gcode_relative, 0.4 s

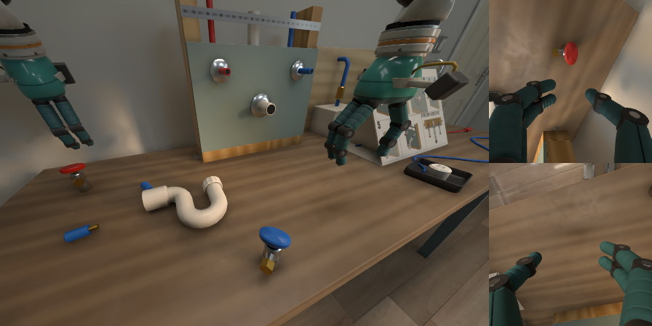R 408 -296 134, 1 -1 -100, 4 100 -1, 80, tips 0 -49 145, 12 48 147, -12 48 147. L 610 245 145, 28 6 -96, 86 43 28, 40, tips 0 29 145, 12 -28 147, -12 -28 147. Base. Head -14 30. Camera 196 -22 266, 84 -21 -50, -24 -97 0

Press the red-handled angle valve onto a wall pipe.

T1 G91 G1 X0.0 Y0.0 Z0.0 A0.0 B0.0 C0.0 S80.6
T2 G91 G1 X2.5 Y45.0 Z-35.3 A-2.6 B13.6 C2.6 S40.3
